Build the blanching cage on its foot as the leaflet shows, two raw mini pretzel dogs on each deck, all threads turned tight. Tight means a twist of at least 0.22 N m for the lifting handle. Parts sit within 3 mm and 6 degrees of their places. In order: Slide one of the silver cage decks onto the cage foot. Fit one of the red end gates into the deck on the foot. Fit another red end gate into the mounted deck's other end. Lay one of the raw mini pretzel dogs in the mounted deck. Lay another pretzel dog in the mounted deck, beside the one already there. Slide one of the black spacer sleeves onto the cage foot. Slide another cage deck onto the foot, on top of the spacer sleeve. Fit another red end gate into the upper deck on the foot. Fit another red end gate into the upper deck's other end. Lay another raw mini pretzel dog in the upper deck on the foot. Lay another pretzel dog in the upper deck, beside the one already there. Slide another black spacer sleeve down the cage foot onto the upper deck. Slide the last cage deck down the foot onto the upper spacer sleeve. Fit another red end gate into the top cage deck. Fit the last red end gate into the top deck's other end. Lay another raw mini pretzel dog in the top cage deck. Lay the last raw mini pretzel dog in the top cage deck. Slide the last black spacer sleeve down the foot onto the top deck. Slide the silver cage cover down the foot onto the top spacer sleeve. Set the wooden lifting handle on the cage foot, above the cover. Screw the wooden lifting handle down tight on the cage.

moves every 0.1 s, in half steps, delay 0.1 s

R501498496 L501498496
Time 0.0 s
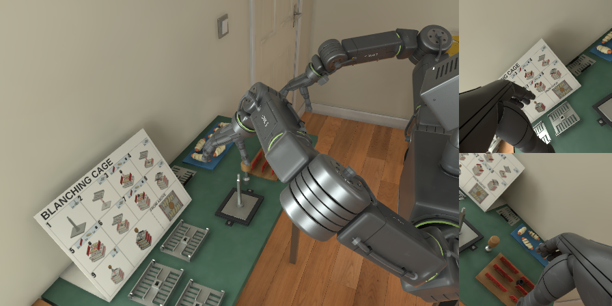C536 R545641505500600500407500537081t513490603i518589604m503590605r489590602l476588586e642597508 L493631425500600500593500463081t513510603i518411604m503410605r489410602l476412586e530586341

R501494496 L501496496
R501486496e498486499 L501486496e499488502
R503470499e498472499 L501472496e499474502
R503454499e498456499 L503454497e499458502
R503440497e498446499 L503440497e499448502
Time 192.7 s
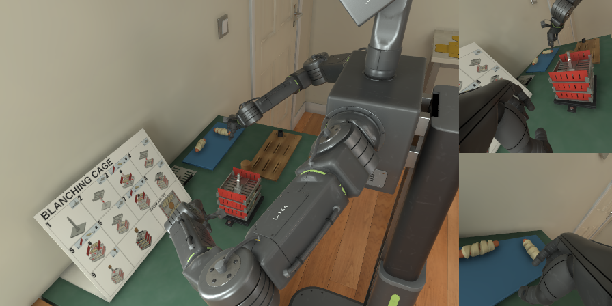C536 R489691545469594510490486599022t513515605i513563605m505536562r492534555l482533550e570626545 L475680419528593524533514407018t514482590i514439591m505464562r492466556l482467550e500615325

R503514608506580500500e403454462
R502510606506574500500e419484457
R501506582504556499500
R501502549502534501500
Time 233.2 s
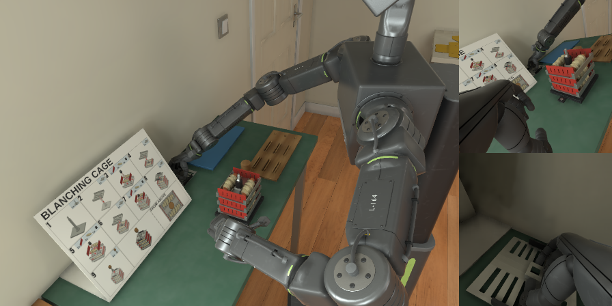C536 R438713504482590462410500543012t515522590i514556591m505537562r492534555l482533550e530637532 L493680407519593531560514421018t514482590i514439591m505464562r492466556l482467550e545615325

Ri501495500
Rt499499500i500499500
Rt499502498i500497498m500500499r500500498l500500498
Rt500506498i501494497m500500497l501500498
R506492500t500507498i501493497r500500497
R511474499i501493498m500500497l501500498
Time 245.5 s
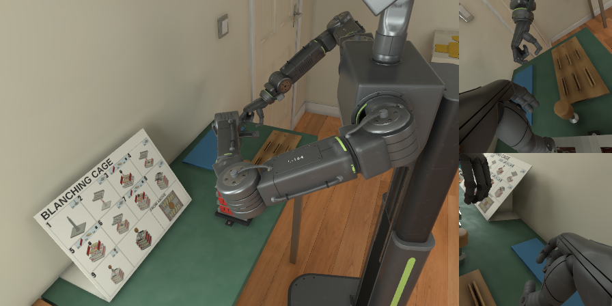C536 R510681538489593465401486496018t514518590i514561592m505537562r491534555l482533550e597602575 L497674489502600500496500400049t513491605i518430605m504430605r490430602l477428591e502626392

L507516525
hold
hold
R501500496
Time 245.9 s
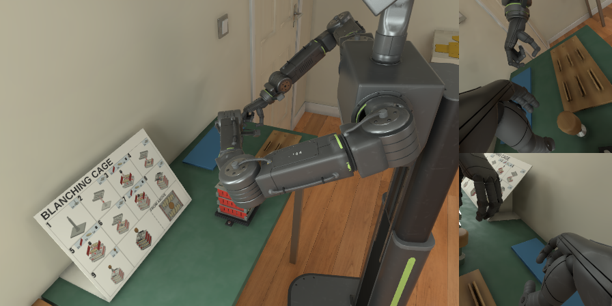C536 R510680538489593465401486496018t514518590i514561592m505537562r491534555l482533550e597603575 L498677496501600500494500400049t513491605i518430605m504430605r490430602l477428591e503628399

hold
hold
L522528497
L539556496499500502500
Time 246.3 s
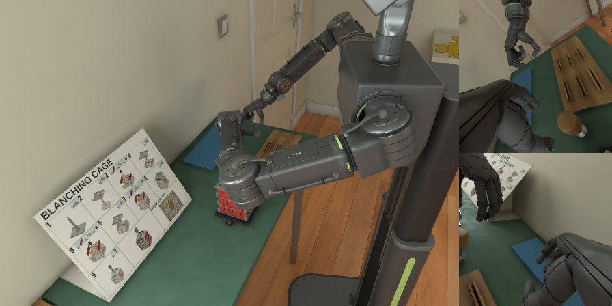C536 R510681538489593465401486496018t514518590i514561592m505537562r491534555l482533550e597603575 L498678496500600500494500400049t513491605i518430605m504430605r490430602l477428591e503628399

L544572495
L530566497
L518554497
L507546498
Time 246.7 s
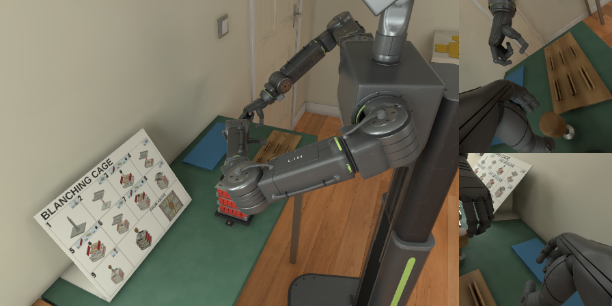C536 R510681538489593465401486496018t514518590i514561592m505537562r491534555l482533550e597603575 L503687496500600500494500400049t513491605i518430605m504430605r490430602l477428591e506634399

L503530497
hold
hold
hold
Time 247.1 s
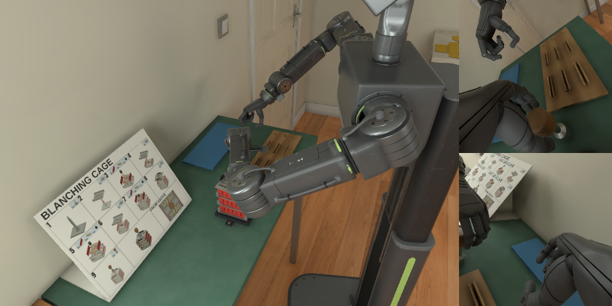C536 R510681538489593465401486496018t514518590i514561592m505537562r491534555l482533550e597603575 L504693496500600500494500400049t513491605i518430605m504430605r490430602l477428591e507637400

hold
Lt500498500i500503500m500503500r500503500l500504500
Lt500496500i500505500m500505500r500505500l500506500
Lt500496500i500505500m500505500r500505500l500506500
Lt500496500i500505500m500505500r500505500l500506500
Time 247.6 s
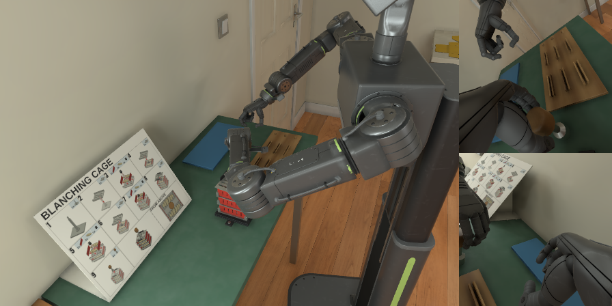C536 R510681538489593465401486496018t514518590i514561592m505537562r491534555l482533550e597603575 L504693496500600500494500400043t513489605i518434605m504433605r490433602l477433591e507637400

Lt500496500i500505500m500505500r500505500l500506500
Lt500496500i500505500m500505500r500505500l500506500
Lt500495500i500505500m500505500r500505500l500505500
Lt500495500i500505500m500505500r500504500l500505500
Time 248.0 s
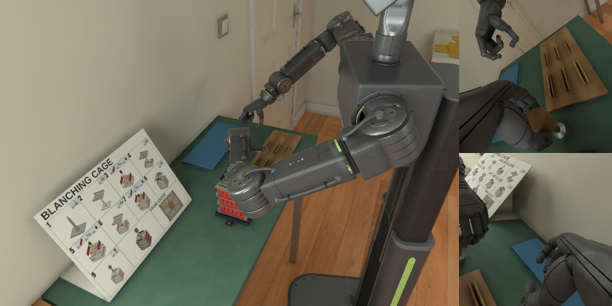C536 R510681538489593465401486496018t514518590i514561592m505537562r491534555l482533550e597603575 L504693496500600500494500400033t513485605i518439605m504440605r490439602l477441591e507637400

Lt499500500i500499500m500505500r500504500l500505500
Lt500494498i500503499m500501499r500505500l500502500
Lt501484496i500508498m500502498
Lt502477494i500511497m500504498
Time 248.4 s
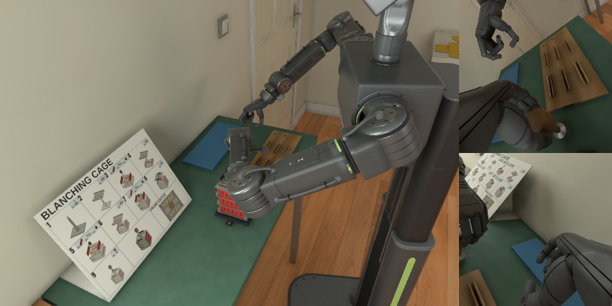C536 R510681538489593465401486496018t514518590i514561592m505537562r491534555l482533550e597603575 L504693496500600500494500400031t513484604i518440605m504441605r490445602l477445592e507637400

L503496499t501483496i500510498
L503478497i499511498m500506499
L504454495500498500500t502483496
L509420492500494500500i499512497m500506498
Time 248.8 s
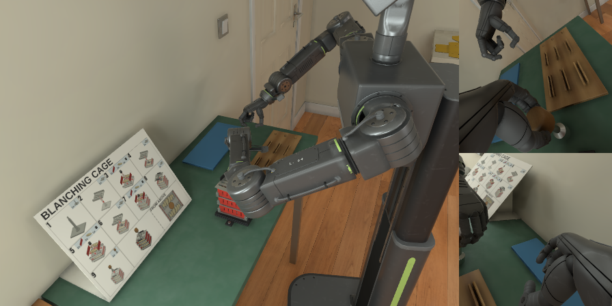C536 R510681538489593465401486496018t514518590i514561592m505537562r491534555l482533550e597603575 L504692496500600500494500400029t513482604i518440606m503441605r490446602l477445592e507636400

L514392488500486500500t502482496e476454482
L517372480502480501500t502480495i500513497m500506498e474446477
L514364469500476500500t502477493i500514496m500507498e474440470
L504364455500472500500i499514496e477440461
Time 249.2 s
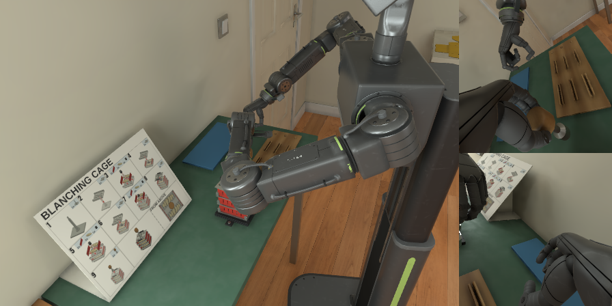C536 R510681538489593465401486496018t514518590i514561592m505537562r491534555l482533550e597603575 L506676494499600500502500400028t513482604i518440606m503442605r490446602l477445592e504631397

L494370439500470500500e481440450
L477386421500468500500i499515496e486444432
L464404404501470498500e494450414
L449436391501470498500
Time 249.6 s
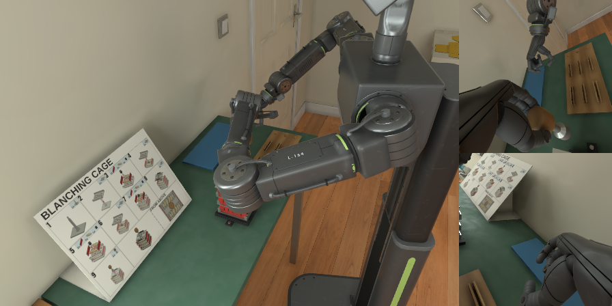C536 R510681538489593465401486496018t514518590i514561592m505537562r491534555l482533550e597602575 L504656485499600500518500402028t513481604i518440606m503441605r490446602l477445592e501622389

L443466385501474498500
L447494392498478499500
L456514408498484499500
L472516438
